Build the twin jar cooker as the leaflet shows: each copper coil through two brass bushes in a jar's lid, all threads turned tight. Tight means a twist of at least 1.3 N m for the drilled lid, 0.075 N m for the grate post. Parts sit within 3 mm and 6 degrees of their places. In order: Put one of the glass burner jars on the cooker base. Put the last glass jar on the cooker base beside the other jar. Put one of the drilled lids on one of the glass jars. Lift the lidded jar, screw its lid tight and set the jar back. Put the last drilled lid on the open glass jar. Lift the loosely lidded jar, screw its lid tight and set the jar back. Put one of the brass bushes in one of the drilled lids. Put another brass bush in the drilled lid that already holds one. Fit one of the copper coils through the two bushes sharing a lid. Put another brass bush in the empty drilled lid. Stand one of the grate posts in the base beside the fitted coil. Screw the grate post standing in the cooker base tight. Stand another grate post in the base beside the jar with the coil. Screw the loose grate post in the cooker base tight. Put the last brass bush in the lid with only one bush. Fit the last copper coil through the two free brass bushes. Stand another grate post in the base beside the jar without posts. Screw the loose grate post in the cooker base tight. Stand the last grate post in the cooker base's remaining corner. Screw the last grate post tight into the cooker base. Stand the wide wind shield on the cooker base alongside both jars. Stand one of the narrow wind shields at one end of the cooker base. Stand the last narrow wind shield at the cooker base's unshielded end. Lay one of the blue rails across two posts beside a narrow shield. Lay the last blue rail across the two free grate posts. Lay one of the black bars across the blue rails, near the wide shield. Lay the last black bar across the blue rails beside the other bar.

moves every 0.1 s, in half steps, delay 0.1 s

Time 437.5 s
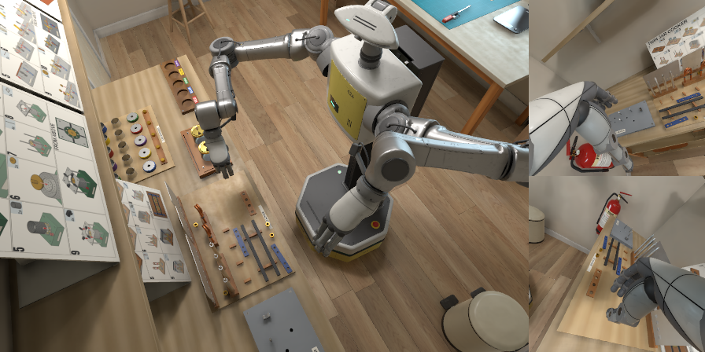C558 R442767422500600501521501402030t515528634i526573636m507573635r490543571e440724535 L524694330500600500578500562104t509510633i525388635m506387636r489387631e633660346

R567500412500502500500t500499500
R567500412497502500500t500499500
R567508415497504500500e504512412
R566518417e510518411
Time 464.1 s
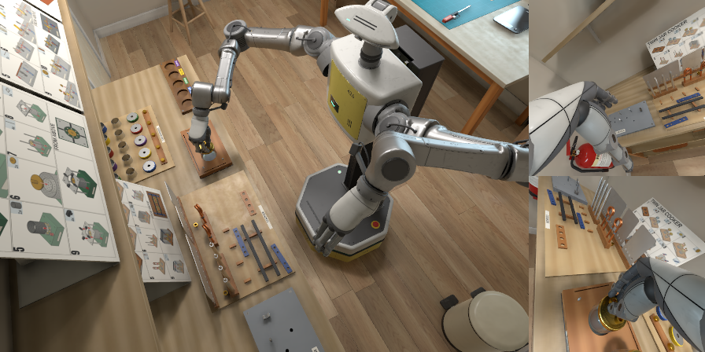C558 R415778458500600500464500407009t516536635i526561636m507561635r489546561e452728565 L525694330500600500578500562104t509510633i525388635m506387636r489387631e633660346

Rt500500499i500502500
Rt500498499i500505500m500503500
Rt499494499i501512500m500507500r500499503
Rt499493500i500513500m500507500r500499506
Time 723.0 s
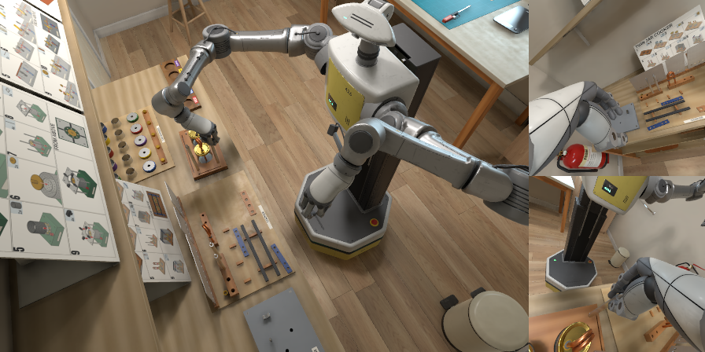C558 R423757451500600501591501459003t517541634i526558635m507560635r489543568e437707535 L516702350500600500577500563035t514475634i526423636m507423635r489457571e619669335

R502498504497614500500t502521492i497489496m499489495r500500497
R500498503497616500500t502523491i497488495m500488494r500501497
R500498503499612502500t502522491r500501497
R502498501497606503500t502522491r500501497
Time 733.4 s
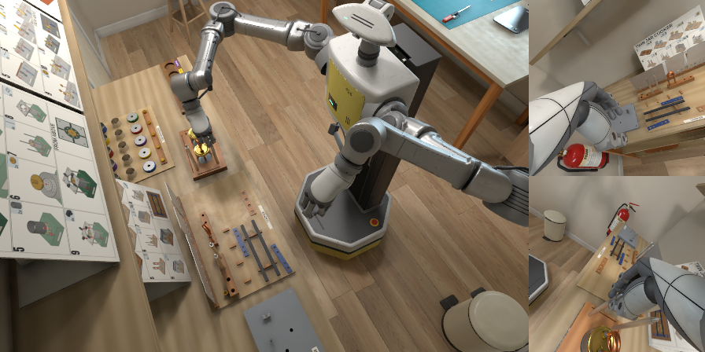C558 R423757451500600502525502403002t517542633i526559635m507562636r489543565e443699556 L516702351500600500577500563035t514475634i526423636m507423635r489457571e619671335

R500498500496598502500t502521491r500501497
R500498500496600502500t502521491m500489495r500501498
R499498502497604503500t502521491
R497498500500610503500t502521491r500502499
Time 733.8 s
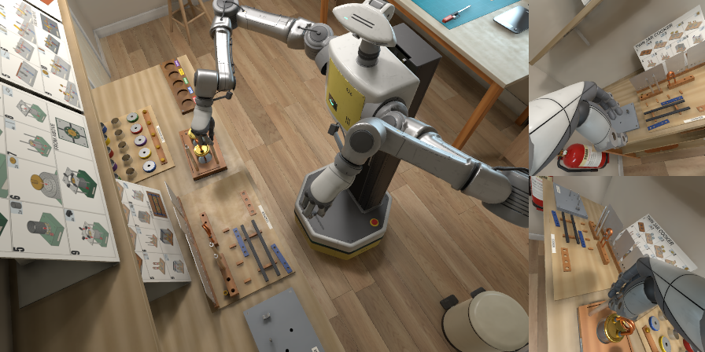C558 R424757451501600501448501415000t517542633i526559635m505558634r489545561e445700560 L516702351500600500577500563035t514475634i526423636m507423635r489457571e618671334

R497498500500614503500t502521491
R496498502500614503500t502522491
R495496503500594503500t502522491
R496496505503552503500t502522491
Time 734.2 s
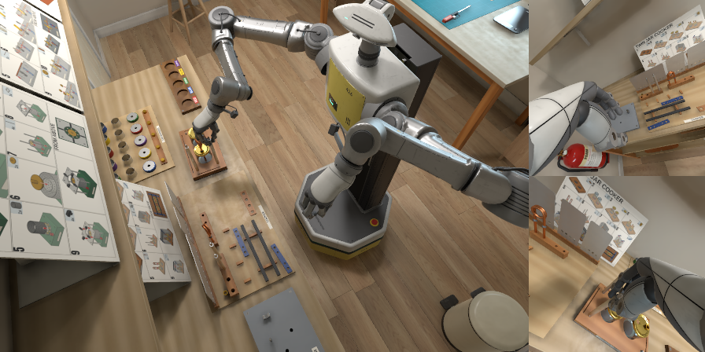C558 R424757451501600499403500477000t517542633i526558635m505556634r489547560e439705546 L516702350500600500577500563035t514475634i526423636m507423635r489457571e618671334

Rt502522490
R496496507502504501500t502523490
Rt502523490
Rt502522491
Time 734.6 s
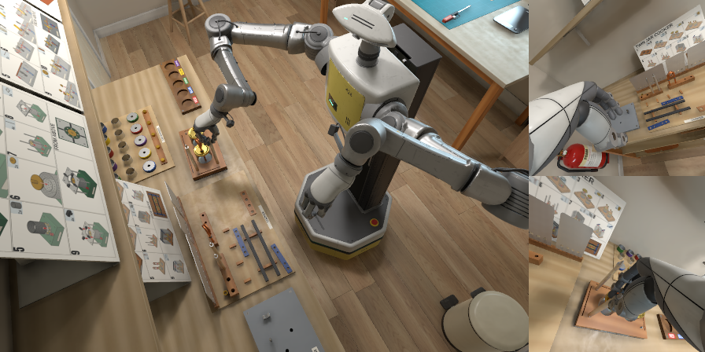C558 R424757450500600499400500491000t517541633i526558635m505556634r489547560e439705543 L516702350500600500577500563035t514475634i526423636m507423635r489457571e618671334

R495496506503498500500t502521492i497491497m500492496
R495496506503496500500t501511496i498497498m501499498r500498504
R495498506500476500500t499499499i500505500m501507500r500499507
R495498506500440500500t499494501i501508501m501510501r500498509e517490554
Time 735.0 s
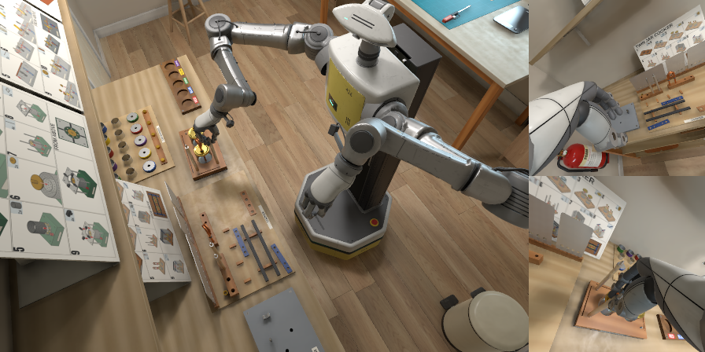C558 R424757450500600500401500489001t517541634i526559635m506557634r489545563e439705544 L516702350500600500577500563035t514475634i526423636m507423635r489457571e618671335

R495498506500410500500t499494501i500507501m501510502r500498507
R500498506500398500500t499496500m501505501
R502498504498396499500t500498500i499501500m500501500
R502496501498394499500t500500501
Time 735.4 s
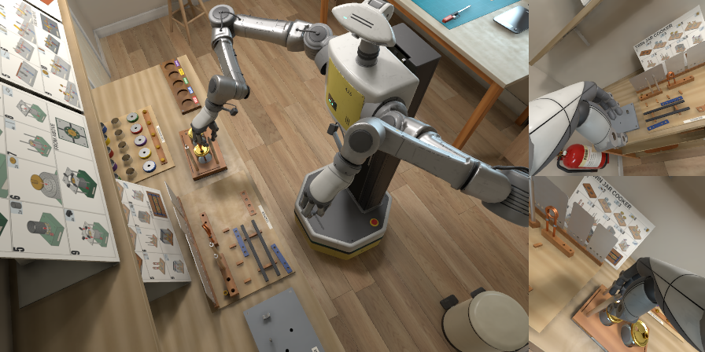C558 R423757451500600501425501434017t516534634i526567636m507567635r489543571e444702559 L516702351500600500577500563035t514475634i526423636m507423635r489457571e618670335

R502498501498396499500t500501500
R500498503497400500500
R499496502497404500500
R499496502498404499500
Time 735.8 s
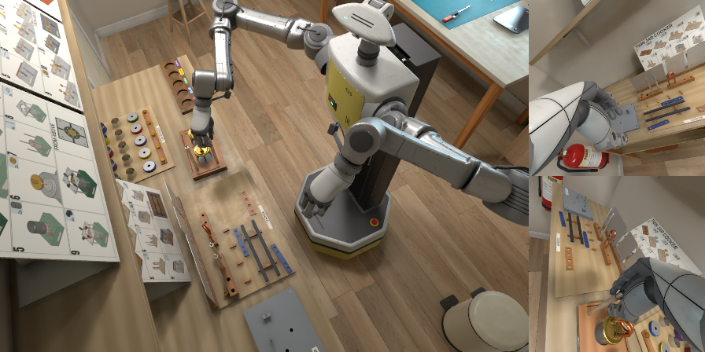C558 R423758451499600501486501401016t516535634i525567636m506567635r489543571e445697560 L516702350500600500577500563035t514475634i526423636m507423635r489457571e618670335

R503496500498400499500
R504496498498398496500i500499500
R504496498500396497500e470530416
R504496498500394497500
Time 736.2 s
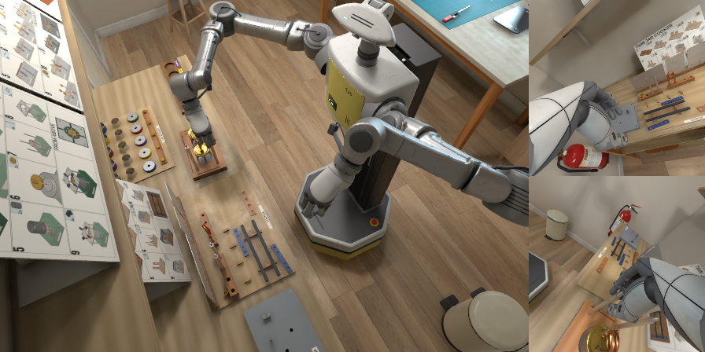C558 R422757451499600500545501411016t516535634i525567636m506567635r489543571e442701553 L516702351500600500577500563035t514475634i526423636m507423635r489457571e619670335

R504496498500394497500
R506498500501394498500e479514389
R503498500501404498500
R503496500501438498500
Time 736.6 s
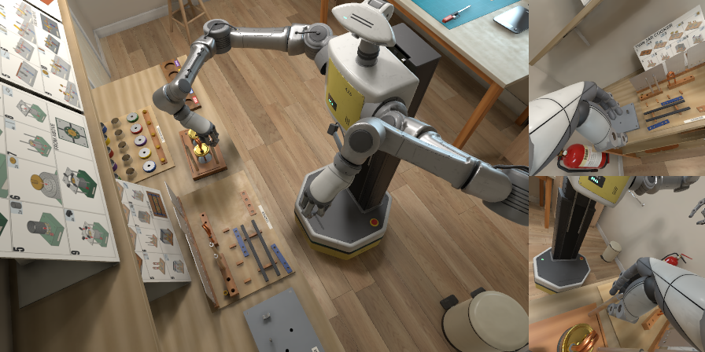C558 R422757451500600500596500472016t516535634i525566636m506567635r489543571e436705530 L516702350500600500577500563035t514475634i526423636m507423635r489457571e619669335

hold
hold
hold
R503498503500502500500t500501500i500497500m500498500
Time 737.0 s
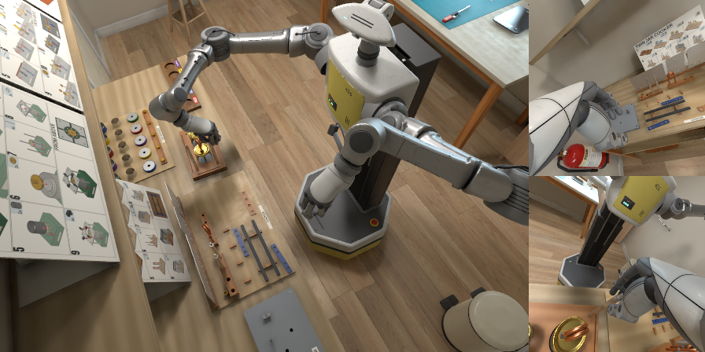C558 R423757451500600500599500489016t516535634i525566636m506567635r489543571e436706526 L516702351500600500577500563035t514475634i526423636m507423635r489457571e619669335

R502498501500504500500t501504500i500495500m500496500
R502498501499506502500i500494500m500496500
R502498501499508502500t501504500i500494500m500495500
R502498504500508500500t501504500i500494500m500495500
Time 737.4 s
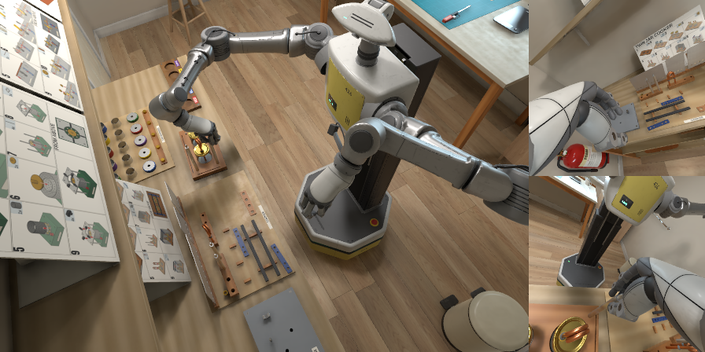C558 R423757451500600500599500487009t516538634i526562636m506564635r489543571e436706527 L516702350500600500577500563035t514475634i526423636m507423635r489457571e619669335

R502500504500508500500i500499499m501500500
R500500503500508500500t501508498i499495498m500496498r500500499
R500500503500514500500t502517493i498491496m500491495r500500497
R500498503500548500500t502517493e506496542
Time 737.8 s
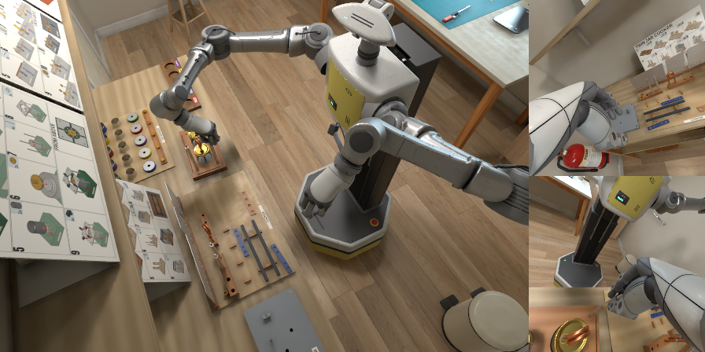C558 R423757451500600500598500480004t517540634i526559636m507562635r489543571e436706529 L516702350500600500577500563035t514475634i526423636m507423635r489457571e619669335

R502498504500588500500t501515494m499491496r500500497
R502498504499610502500t501517494i497490497m499489496r500500497e520480602
R500498506497614500500t502519493i497489496m499488495r500500497
R500498503497614500500t502522491i497488495m499487494r500500497
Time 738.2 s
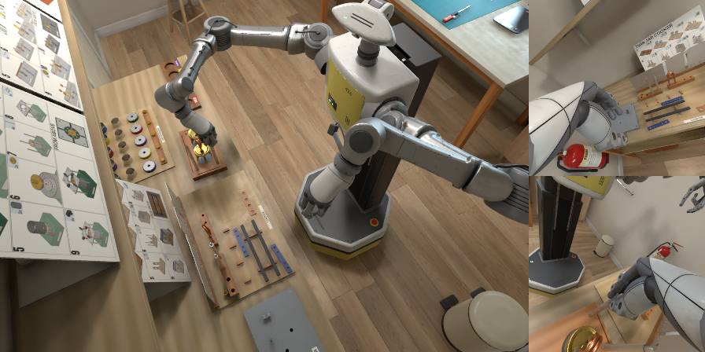C558 R423757451500600502569501428002t517541634i526558636m507562635r489543566e440702547 L516702351500600500577500563035t514475634i526423636m507423635r489457571e619669335

R497500503499610502500t502523490i496488495r500501497e531460577
R499498502497604503500t502523490i496488495m499486493r500501497
R500498503497600503500t502523490m500488494
R499498502496596502500t502522490r500501498e512508529
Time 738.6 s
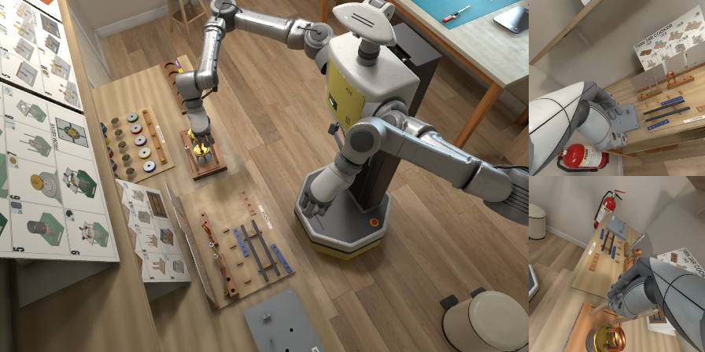C558 R423757451500600502508502400000t517543633i527558636m506560635r489544563e444695558 L516702351500600500577500563035t514475634i526423636m507423635r489457571e619670335

R500498500496596502500t502523490
R499498502499600502500t502523490r500501499
R497498500499608502500t502523490r500502499
R497498500500614503500t502523490
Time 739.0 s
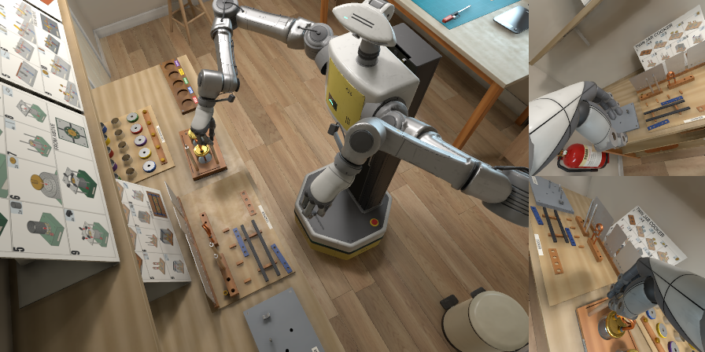C558 R423757451501600501436501423000t517542633i527557636m507560635r489545561e444700558 L516702351500600500577500563035t514475634i526423636m507423635r489457571e618671335

R496498502502616501500t502523490m499489494
R496496502502602501500t502523490
R496496505502562501500t502523490
Rt502524490
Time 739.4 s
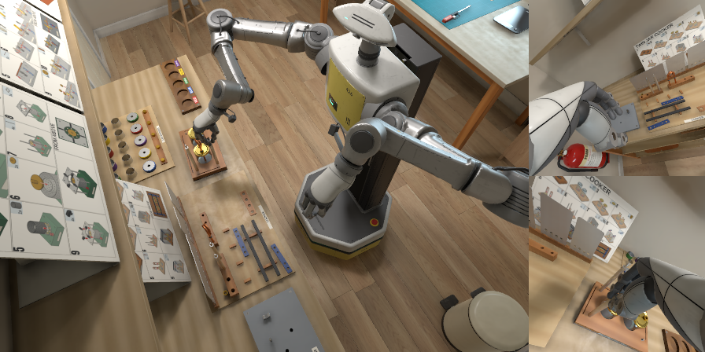C558 R423757450500600499401500487000t517542634i527556635m506559635r489547560e439704544 L516702350500600500577500563035t514475634i526423636m507423635r489457571e618671335

Rt502524490
Rt502524490
R495496506t502523491m500490495
R495496506503498500500t501514495i498495497m500495497r500498503
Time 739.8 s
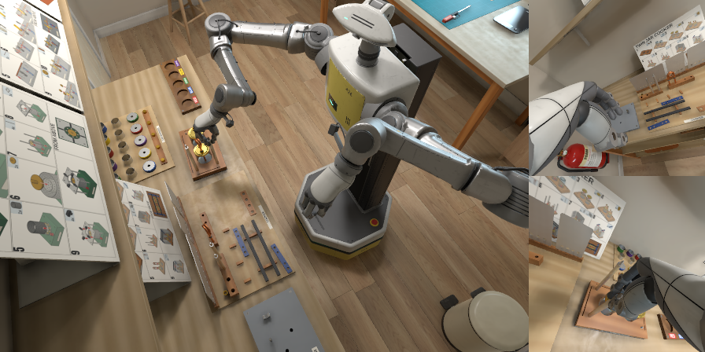C558 R423757450500600499400500491000t517541634i527556635m506559635r489547560e438704543 L516702350500600500577500563035t514475634i526423636m507423635r489457571e618670335

R495496506502482501500t500501499i499505500m501503499r500497507e504490517
R495498506500448500500t499494500i500510500m501508500r500498506e514488551
R496498507500416500500t499494500i500510500m501508501r500499506
R499498507500398500500t499496500i499506500m500506501r500499505
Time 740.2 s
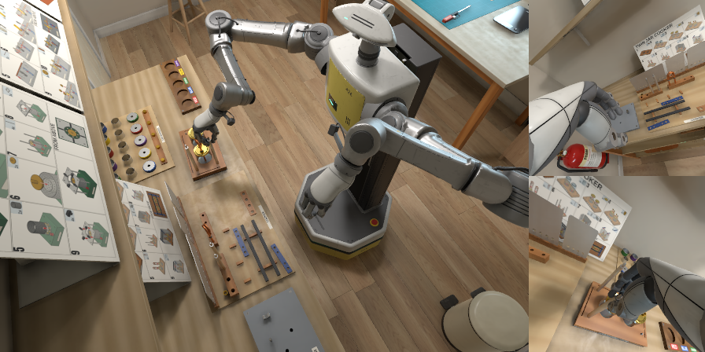C558 R423757450500600500403500476008t516537634i526561635m507562634r489544566e440702547 L516702350500600500578500563035t514475634i526423636m507423635r489457571e619670335

R502498504500394500500m500502500
R502498501498394499500t500500501i499500500r500500502
R502498501498398499500t500501500m500499500
R499496502498402499500t500501500
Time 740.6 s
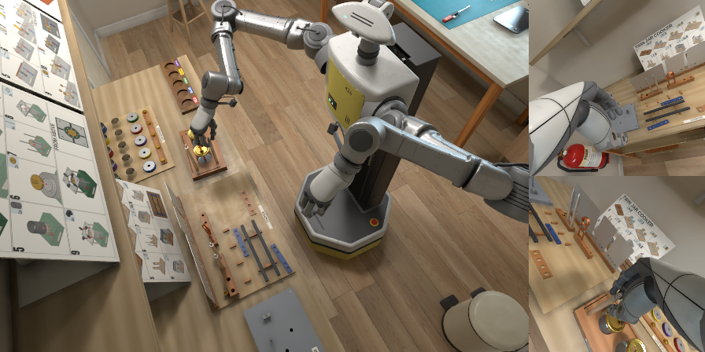C558 R423758451500600501451501413017t516534634i525567635m507567635r489543571e445698561 L516702351500600500577500563035t514475634i526423636m507423635r489457571e619669335

R499496502498404499500
R500496500498402499500
R503496500497400497500
R504496501497398497500
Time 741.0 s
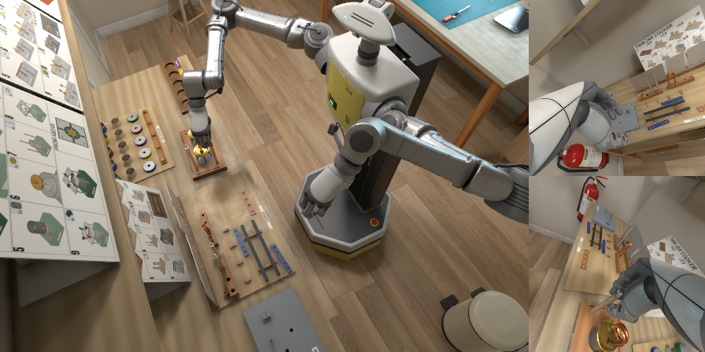C558 R422758451499600501517501401016t516534634i525567635m507567635r489543571e443697556 L516702351500600500577500563035t514475634i526423636m507423635r489457571e619669335

R506496500498396499500
R504496498500396497500e469530402
R504498498501394498500
R504496498501394498500e479512389
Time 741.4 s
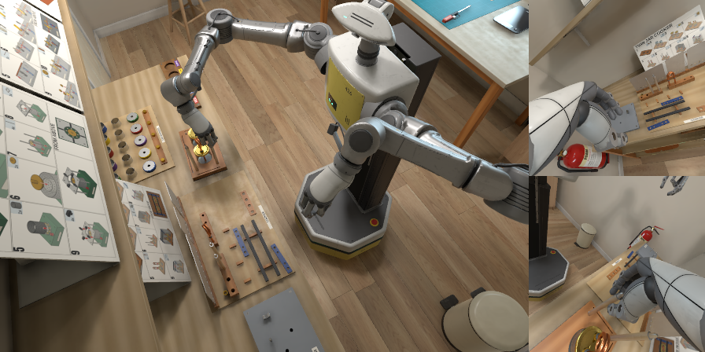C558 R422757451499600500571501430016t516534634i525567635m507567635r489543571e439703545 L516702351500600500577500563035t514475634i526423636m507423635r489457571e619669335

R506496500501398498500
R506496500501430498500
hold
hold
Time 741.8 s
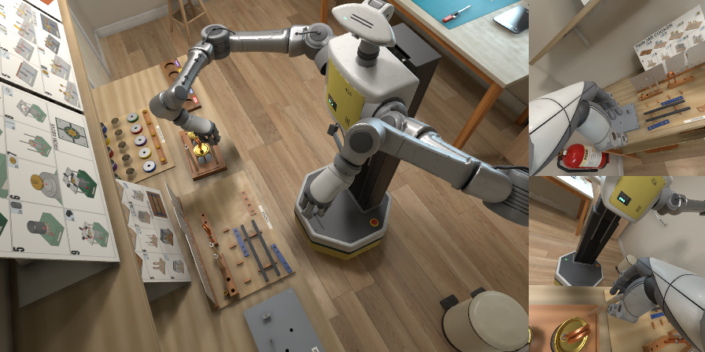C558 R422757451500600499599500489016t516534634i525567635m507567635r489543571e436705527 L516702350500600500577500563035t514475634i526423636m507423635r489457571e619670335

hold
R502498501500502500500t500501500m500499500
R502498501500504500500t501505500i500496500m500496500
R502498501500506500500m500496500
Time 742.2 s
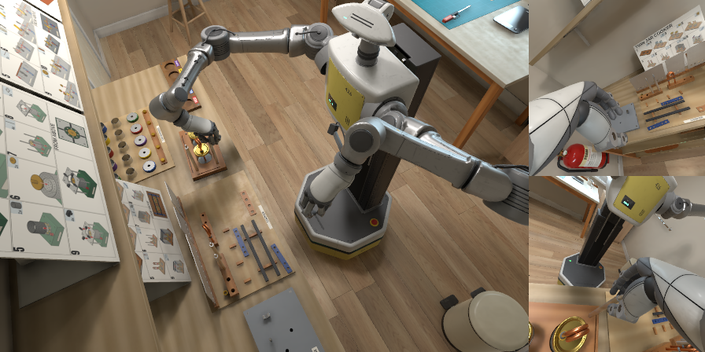C558 R423757451500600500599500489016t516535634i525567635m507566635r489543571e436705526 L516702351500600500577500563035t514475634i526423636m507423635r489457571e619670335

R503498503500508500500t501504500i500496500m500495500
R502498504500508500500t501504500i500496500m500501500
R500498503500508500500t500499500i500496500m500501500
R500498503498508499500i500496501
